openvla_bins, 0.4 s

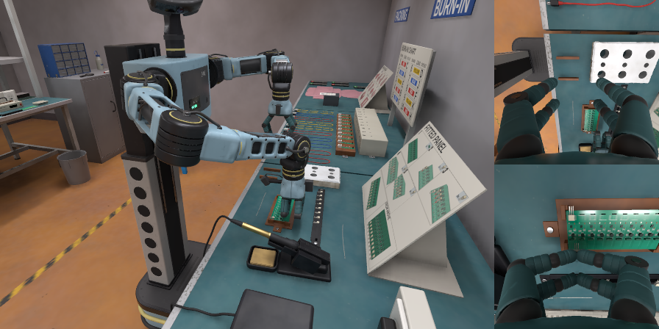R 135 152 809, 7 91 42, 29 -42 86, 0, tips 19 -7 108, 19 7 108, -19 6 108, -19 -6 108. L 118 -109 1022, 1 90 44, 96 12 -26, 54, tips 19 35 131, 19 -35 131, -19 -35 131, -19 35 131. Base. Camera 523, -1 -90 -44

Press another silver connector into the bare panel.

109 132 140 128 128 128 0 128 128 128 128 128 128 128 128 128 128 128 128 128 128 128 128 128 128 124 128 128 128 128 128 128 128 128 128 128 128 128 128 128 128
